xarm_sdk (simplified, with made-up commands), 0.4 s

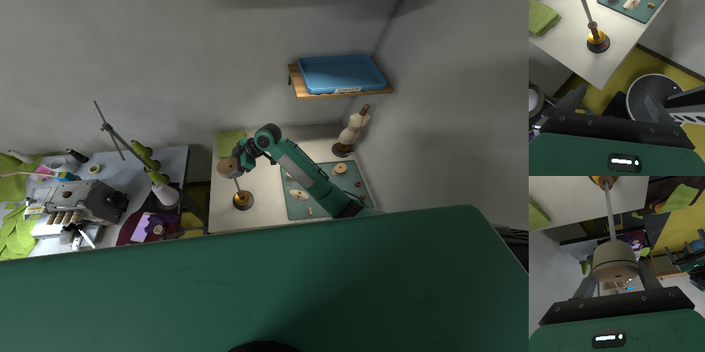R 500 65 339, 2 69 -73, -100 3 0, 72. L 248 254 206, 39 -54 -74, -89 -42 -16, 110. Base. Camera 119 -23 915, 49 -5 -87, -12 -99 -1
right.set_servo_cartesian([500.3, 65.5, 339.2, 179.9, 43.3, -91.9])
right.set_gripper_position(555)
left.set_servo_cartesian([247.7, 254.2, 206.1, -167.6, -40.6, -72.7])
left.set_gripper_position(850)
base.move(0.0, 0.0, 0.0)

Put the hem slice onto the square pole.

right.set_servo_cartesian([500.7, 65.2, 332.2, 179.9, 43.3, -91.9])
right.set_gripper_position(480)
